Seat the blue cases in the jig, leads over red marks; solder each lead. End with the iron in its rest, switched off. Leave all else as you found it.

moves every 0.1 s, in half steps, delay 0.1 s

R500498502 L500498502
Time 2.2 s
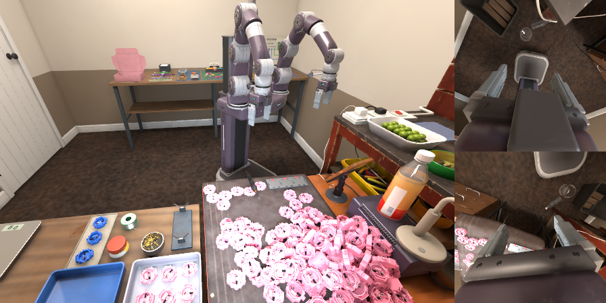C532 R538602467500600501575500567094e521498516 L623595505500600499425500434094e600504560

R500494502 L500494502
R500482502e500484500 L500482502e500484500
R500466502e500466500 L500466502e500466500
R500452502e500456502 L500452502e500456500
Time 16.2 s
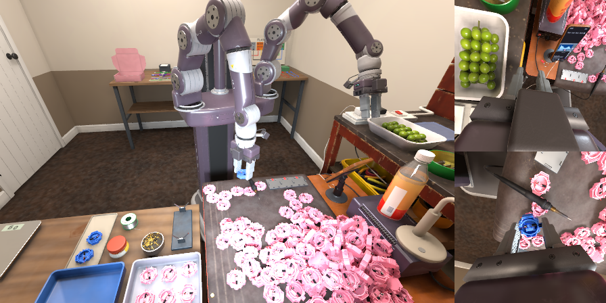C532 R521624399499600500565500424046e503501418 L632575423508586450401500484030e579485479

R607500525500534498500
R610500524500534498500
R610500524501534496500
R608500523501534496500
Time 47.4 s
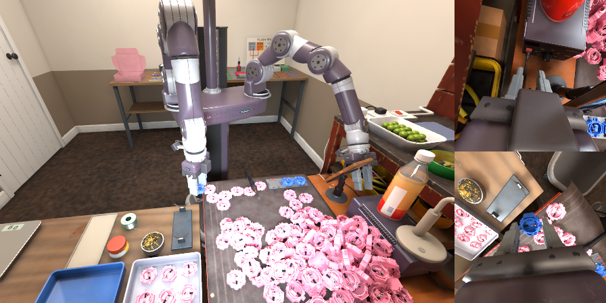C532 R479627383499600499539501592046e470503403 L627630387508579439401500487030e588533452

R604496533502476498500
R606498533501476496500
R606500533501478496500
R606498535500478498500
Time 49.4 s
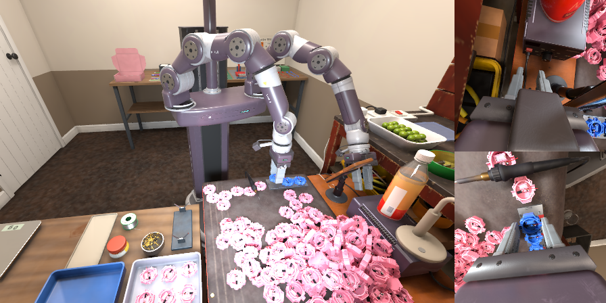C532 R549634404500600500487500599046e513519423 L627630387508579439401500487030e588533452

hold
hold
hold
hold
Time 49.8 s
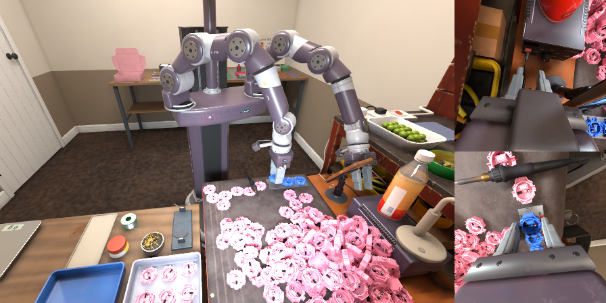C532 R549634404500600500487500599046e513519423 L627630387508579439401500487030e588532452

hold
hold
hold
hold
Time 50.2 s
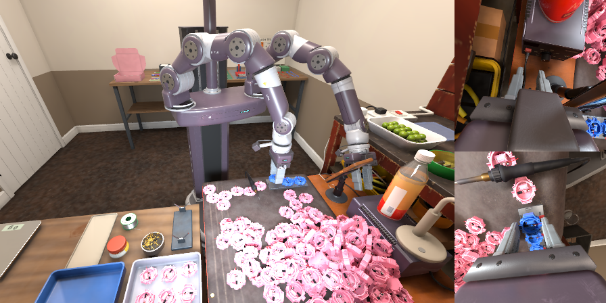C532 R549634404500600500487500599046e513519423 L627630387508579439401500487030e588532452

L506502487500500500470
L512504474
L513506468
L513504470
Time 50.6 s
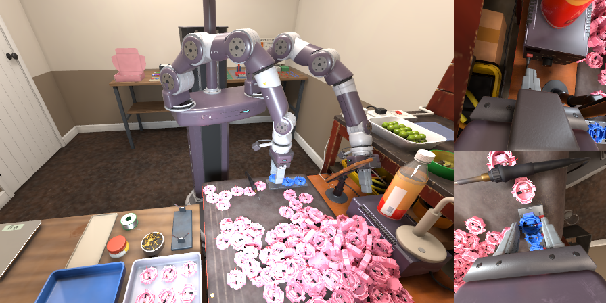C532 R549634404500600500487500599046e513519423 L629631382508579439401500487000e589535449

L508500473
L503498478
L501498482
L501498482
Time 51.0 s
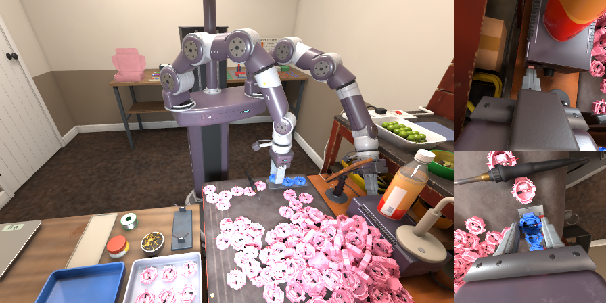C532 R549634405500600500487500599046e513519423 L631632378508579439401500487000e590538446

L500496486
hold
hold
L496498499
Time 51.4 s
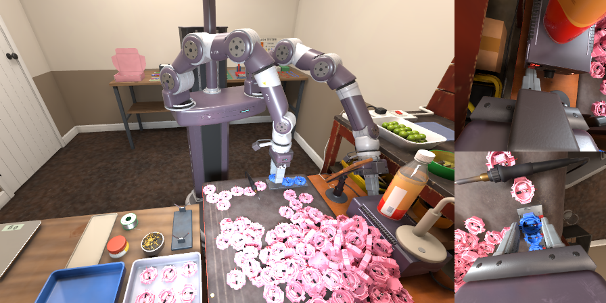C532 R549634405500600500487500599046e513519423 L631631378508579439401500487000e590538446

L494494515498500500530
L486490538
L479480553
L480480551
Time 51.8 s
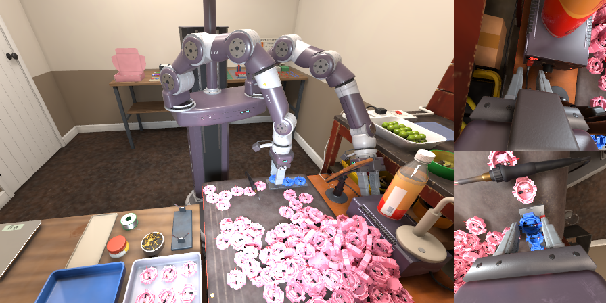C532 R549634404500600500487500599046e513519423 L628630383508579439401500487030e589534450

L484486538
L491494519
hold
hold
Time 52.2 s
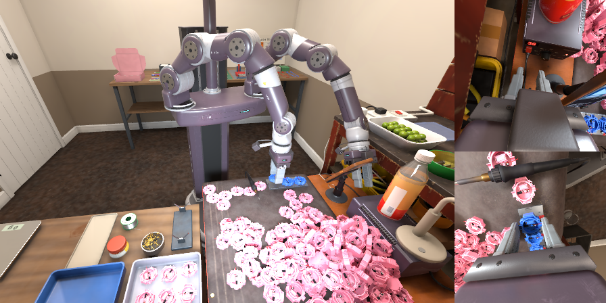C532 R549634404500600500487500599046e513519423 L627628388508579439401500487030e588531453

L496496501
hold
hold
R498504502499500504500
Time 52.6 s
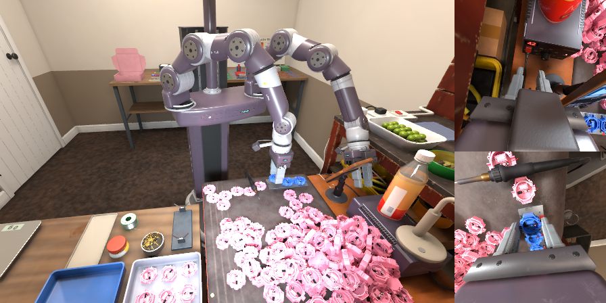C532 R549634404500600500487500599046e513519423 L626628388508579439401500487030e588531453

R496512501498500510500
R496518501498500512500
R496520501498500512500
R498516502 L498498502
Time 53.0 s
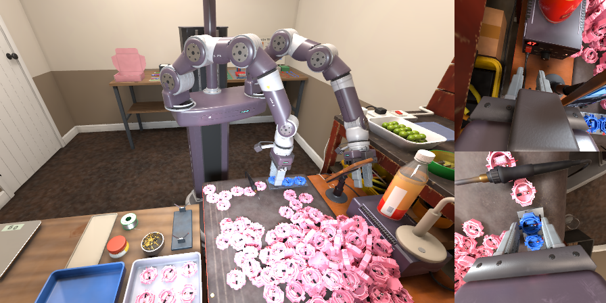C532 R548637405493600499487500599046e515522424 L627628388508579439401499487030e588531453

R500512502
R500506500
R500502498
R503500496500500498500
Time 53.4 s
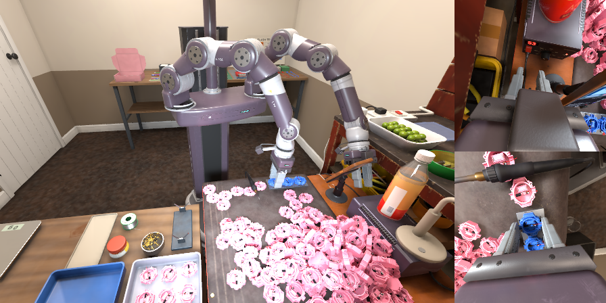C532 R549639405491600499487500599046e517525424 L626628389508579439401499487030e588531453

R504500499501500494500
R502502500502500488500
R500502500501500484509
hold
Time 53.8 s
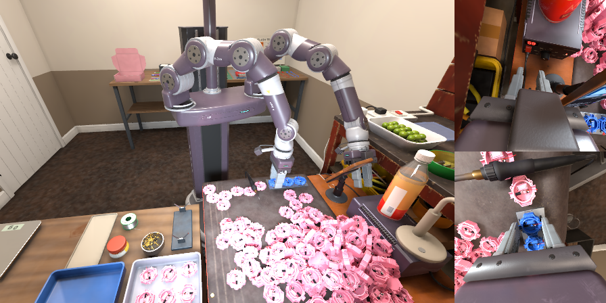C532 R549640404498600500487500599055e515524423 L626628388508579439401499487030e588531453

R498500502
hold
hold
hold
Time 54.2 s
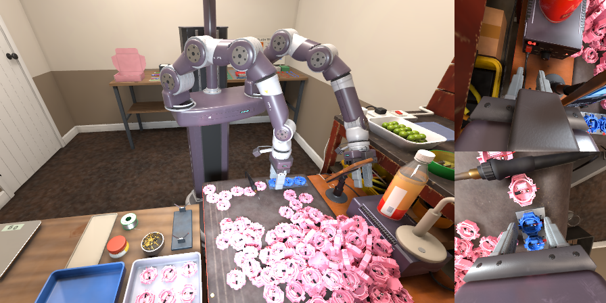C532 R549640404500600500487500599055e515524423 L627628389508579439401499487030e588531453

R498482500 L497484508502500498500
R496462499500498500500 L495468515504500499500
R490442498499490504500 L496446528506500501500
R485436495498482510497 L494432536508502501500
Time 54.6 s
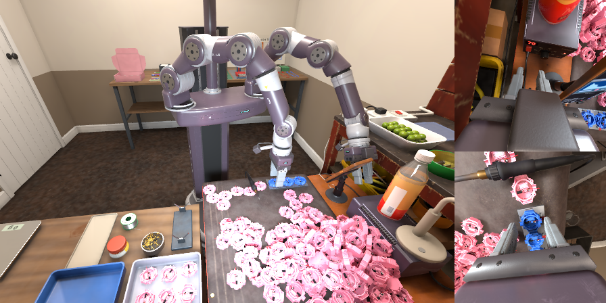C532 R549633404499600500484500599055e513518423 L626622392508580441401500486030e587524455

R483454493498476514500 L494426538510502502500
R481476491495472515497 L494426538510500502500
R480486489493470517500 L494424538510500502500
R478488488493468517497 L494422539510502502500
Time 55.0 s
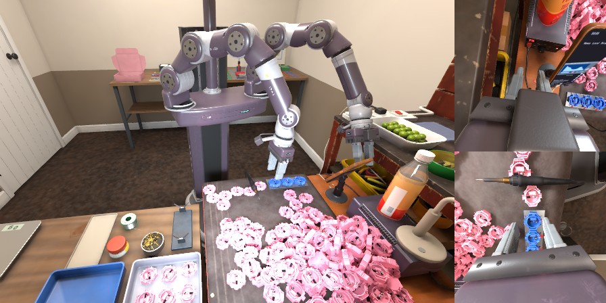C532 R546627402490599496468500595049e512515424 L625609399508583445401500487030e584513459

R478488488494470515500 L495420542508502501500
R480488489492470515497 L497418546506500501500
R482486489490468515500 L498416548506500501500
R480486489490468515497 L500416549
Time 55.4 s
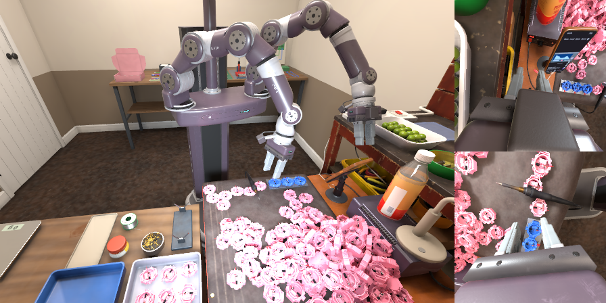C532 R541624399480597486444500583043e513514427 L625590409507586450401500487030e578495468

R480486487490470515500 L501426545
R482488487488470512497 L501442535
R482488487488470512500 L500460522
R484488487488472510500 L500478512
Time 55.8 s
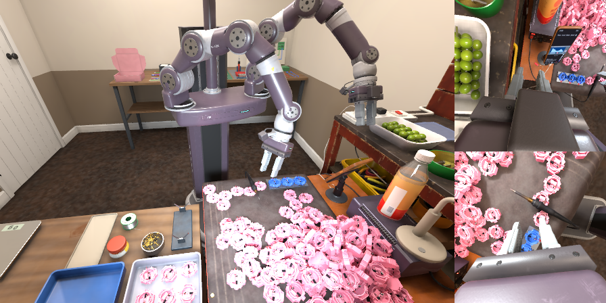C532 R538622397475593474427500568037e513513429 L625578416507586450401500487030e573488474

R487490490491478507500 L497490506
R491492494493486505500
R494496499495494503500
hold
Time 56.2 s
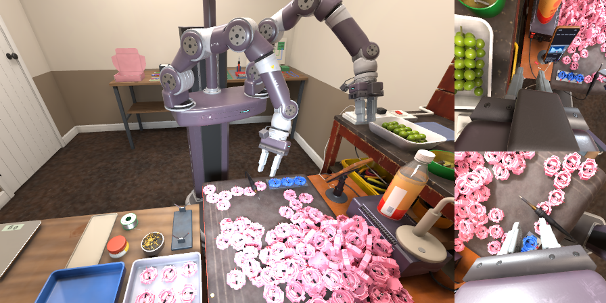C532 R536620395475591466419500559037e512512431 L625577417506587450401500487030e573488474

R498498500
hold
hold
R498498502 L498496502
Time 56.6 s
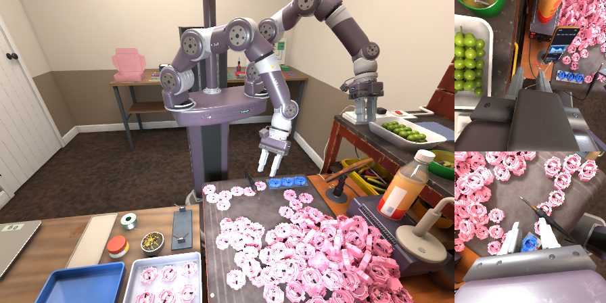C532 R536620395475591466419500559037e512512431 L625577417506587450401500487030e573488474

hold
R496498501
R496498501
hold
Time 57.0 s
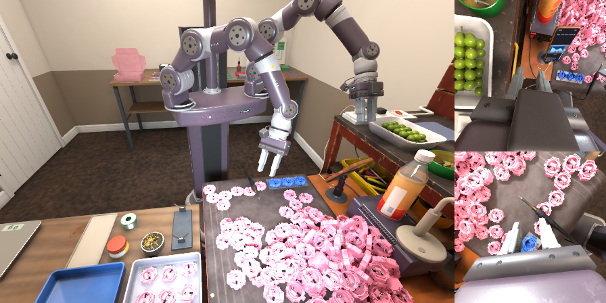C532 R536620395475591466419500559037e512512431 L625577417506587450401500487030e573488474

hold
B497503496
B490510486
B481521471
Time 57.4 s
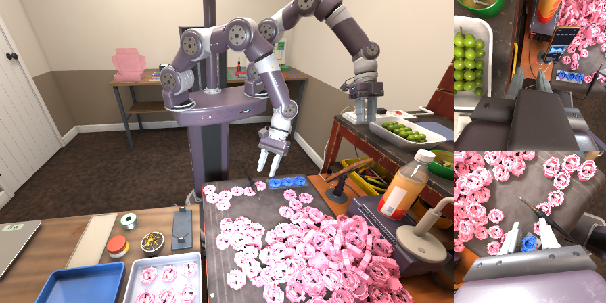C532 R535620396474591467420500561037e512511433 L624577416506587451401500489030e574488475

B471532457
B464540447
B461544442
B462544442
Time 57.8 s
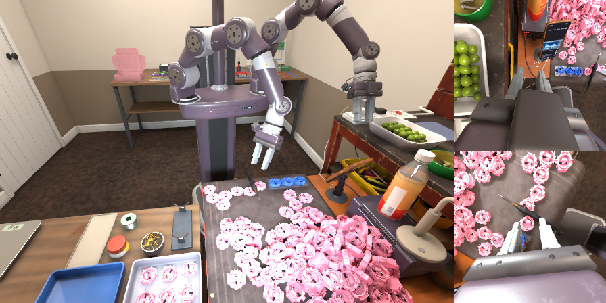C532 R530620410470591470430500572037e512511449 L621576418498586450400500503030e579488482

B465541445
B470535453
B477525466
B487514481
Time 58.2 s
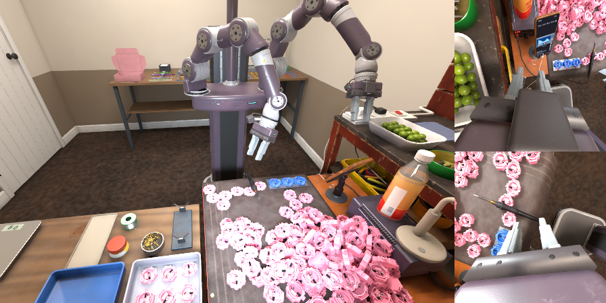C532 R527620423466591475441500581037e515512464 L619577418491586451402500517030e586488487

hold
hold
hold
hold
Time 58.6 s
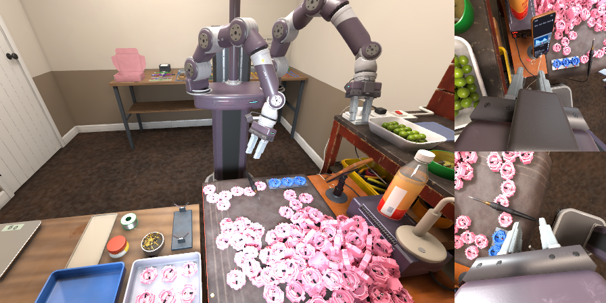C532 R526620423466591476442500581037e515511465 L618577417491587451402500518030e586488488

hold
hold
hold
L496498499
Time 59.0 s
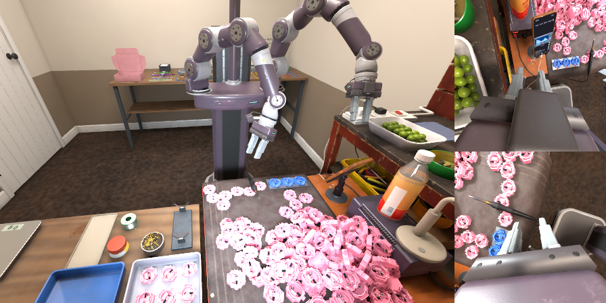C532 R527620424466591475442500581037e515511465 L619577417491587451402500518030e587488488

hold
hold
R498500500498494502497
R496500497495488505500
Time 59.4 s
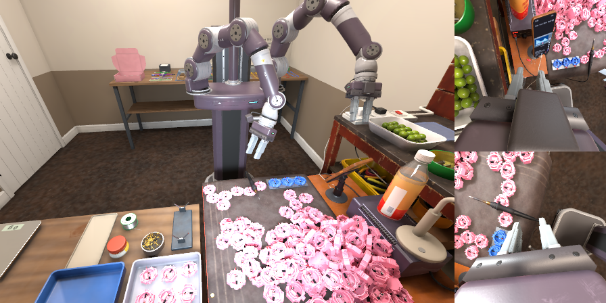C532 R527620423466590474440500580036e516512465 L619577417491587451402500518030e587488488

R495502493492480509500
R496504489490474511500
R494506487488472512500
R494504485486470512500
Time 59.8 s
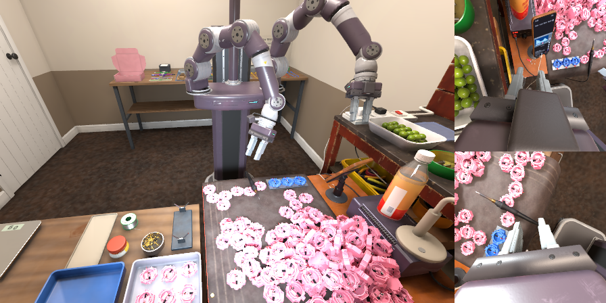C532 R526621421464586463427500569034e517513466 L619577417491587451402500518030e587488488

R496504487484468512500
R498504488484468512500
R498504488484468510500
R498504486483468507500
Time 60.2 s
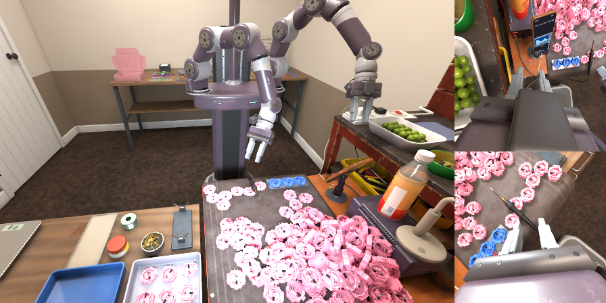C532 R526623418468578446413499550034e518516469 L619577417491587451402500518030e587488488

R498504486483468507500
R498502488483468507500
R500502488481468505500
R500504488481468505500
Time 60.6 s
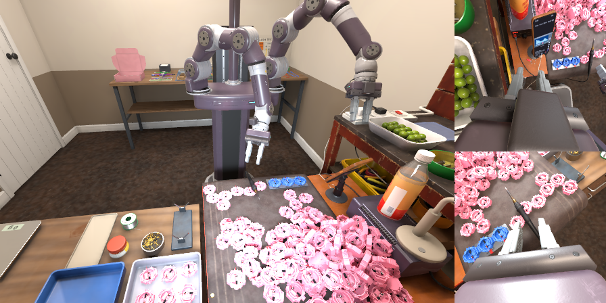C532 R526624415479569431404500528034e517519470 L619577417491587451402500518030e587488488

R502504488481468503500
R502502488481468503500
R502502488480468501500
R502506488480468501500
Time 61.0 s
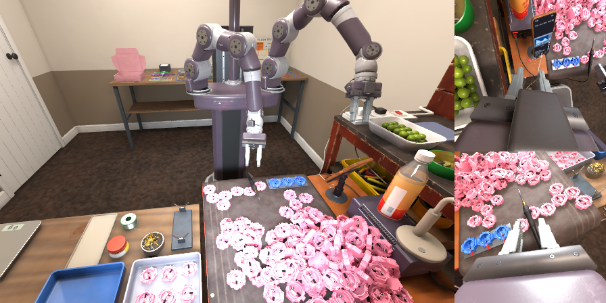C532 R526625412496559419400500505034e515524470 L619577417491587451402500518030e587488488

R502520488484474499500e481542491 Le500498500
R502534488490480498500e474554498 Le500498498
R502530490494490499500e477544502 Le502498498
R499518494e488528502 Le502496498
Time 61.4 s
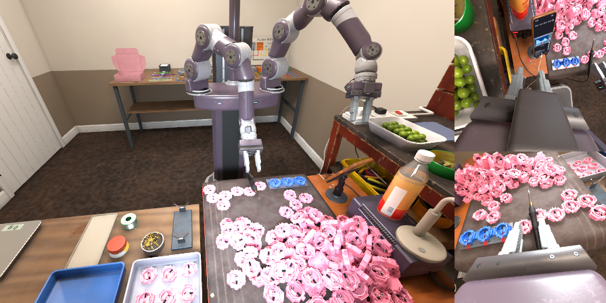C532 R527631409508552415400500491034e510534470 L619577417491587451402500518030e587488488

R498508500
hold
hold
hold
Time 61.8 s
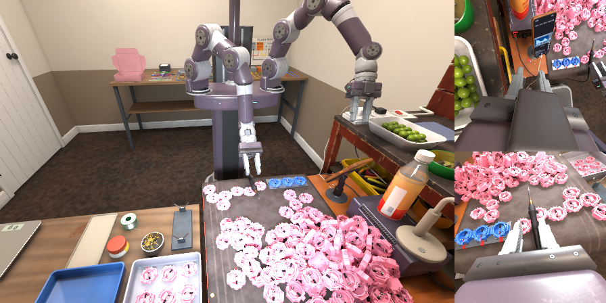C532 R527632409508552415400500491034e510535470 L619577417491587451402500518030e587487487

hold
R498498500
hold
hold
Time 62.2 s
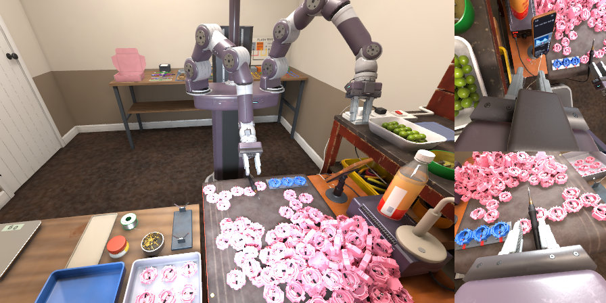C532 R527632409508552415400500491034e510535470 L619577417491587451402500518030e587487487

hold
hold
hold
hold
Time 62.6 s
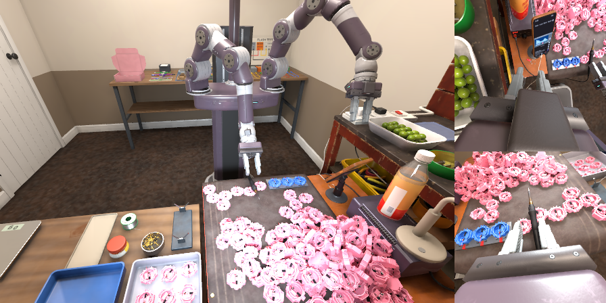C532 R527632409508552415400500491034e510535470 L619577417491587451402500518030e587487487

hold
hold
R496506485500498500497
R493516470500496500500e480524487 Le500498500
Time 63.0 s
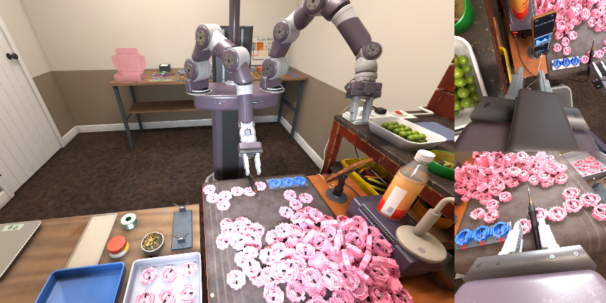C532 R527633408508552415400500490034e509536469 L619577417491587451402500518030e587487487

R493526456500496500500
R493526454500496500500
R496520465
R497510479
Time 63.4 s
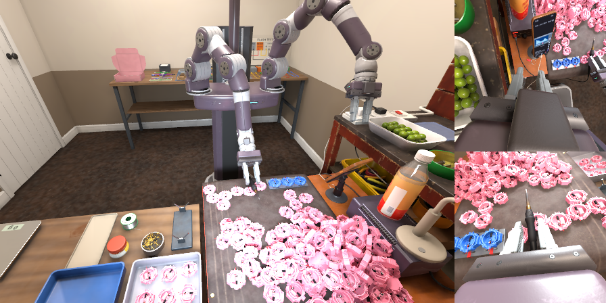C532 R526638400510552415401500488031e506541465 L619577417491587451402500518030e587487487

R499504494
hold
hold
R498502502500500500469
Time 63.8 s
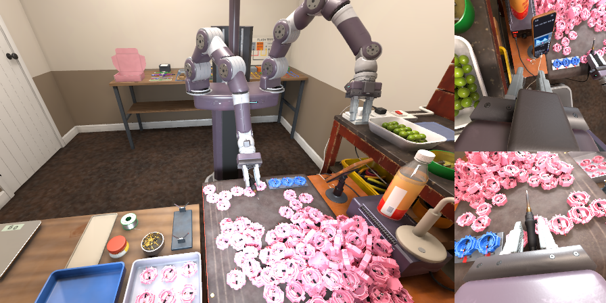C532 R526639398511551415401500488031e506543463 L619577417491587451402500518030e587487487

hold
hold
hold
hold
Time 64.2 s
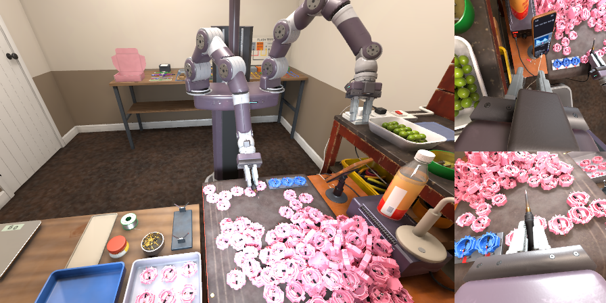C532 R526639398510551415401500488017e506543463 L619577417491587451402500518030e587487487

hold
hold
hold
R498484502
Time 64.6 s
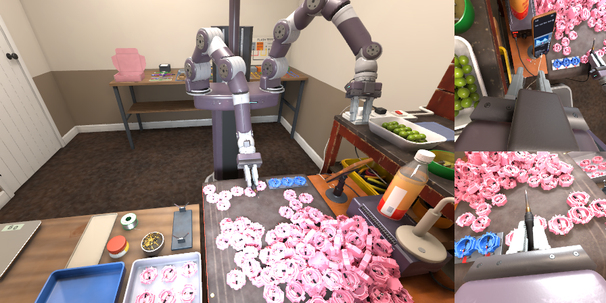C532 R526639398510551415401500488017e506543463 L619577417491587451402500518030e587487487

R496466501502500500500e484470512
R483446495508506499500e478446513 Le500502500
R465440492514512500500
R450452486520520501500
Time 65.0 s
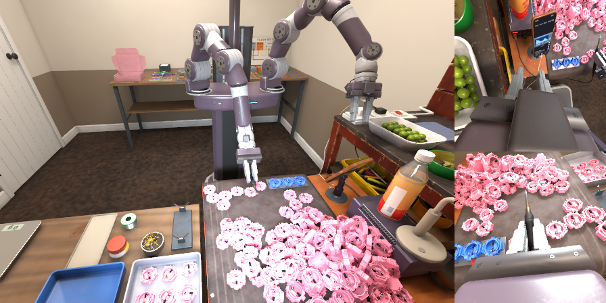C532 R523629397507556417400500491017e502533465 L619577417491587451402500518030e587487487

R440468480524524502500
R434478479526526500500
R432482481527526498500
R432482481527526498500
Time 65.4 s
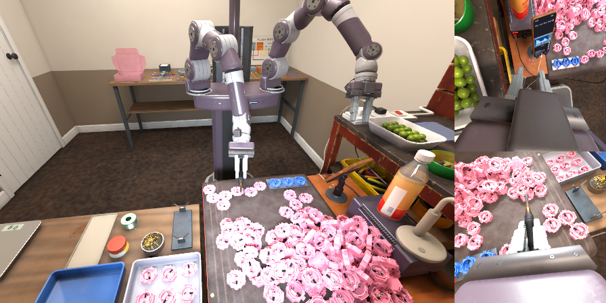C532 R512625393495568427400500507017e498524462 L619577417491587451402500518030e587487487

R434482481527526496500
R432482481527526494500
R428484480527526494500
R424486480525526494500
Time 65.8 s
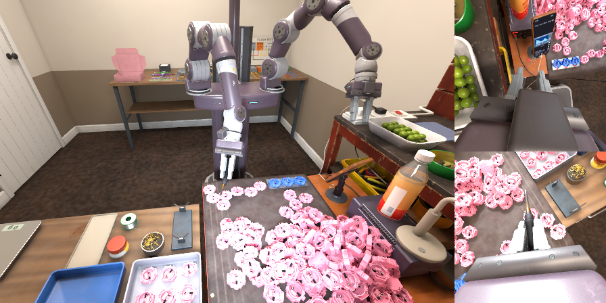C532 R496621388485583446404500527017e490513453 L619577417491587451402500518030e587487487

R423486477526526492500
R419488477526526490500
R415490476526524490500
R409494471524524490500
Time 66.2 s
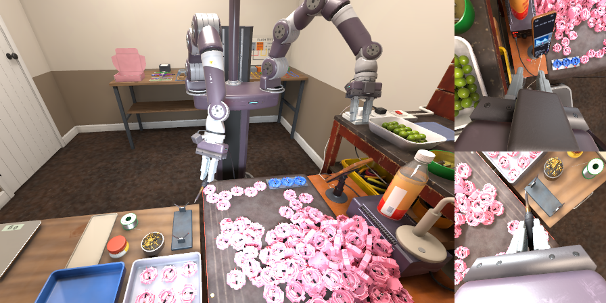C532 R480619383482592465411500545017e481508443 L619577417491587451402500518030e587487487

R407496471522522489500
R407502471518516489500
R407510471514512488500
R405518471512508490500
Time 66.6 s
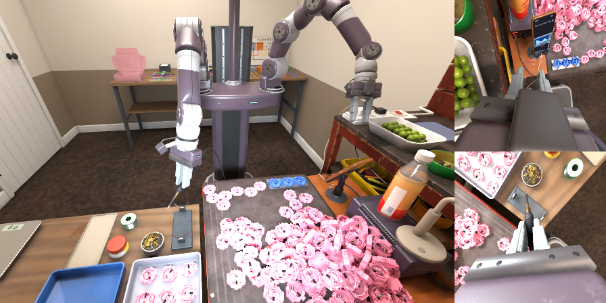C532 R462619377486597479417499555017e471511437 L619577417491587451402500518030e587487487

R405524471509504493500
R405528473509502495500
R409530475507500495500
R428536480505500497500
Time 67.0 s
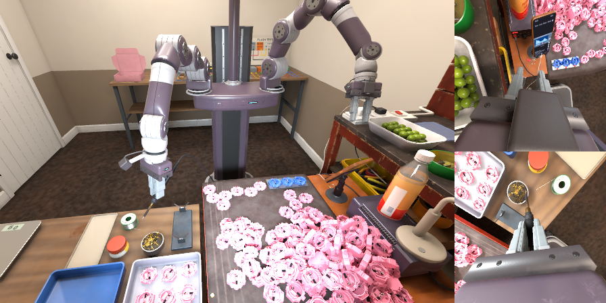C532 R440626370491599488419500558017e454526431 L618577417491587451402500518030e587487487

R452542486502500498500
R477532494
R492518499
R500506502
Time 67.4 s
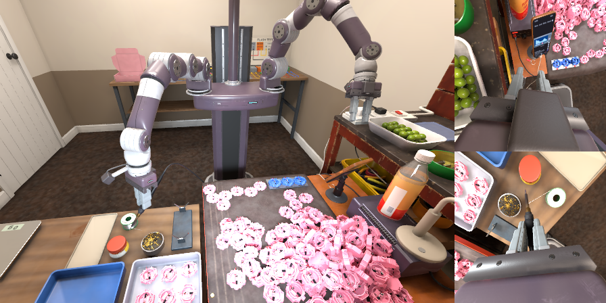C532 R434633368492599490419500558017e450535430 L618577417491587451402500518030e587487488

hold
R502498500
hold
R500498502
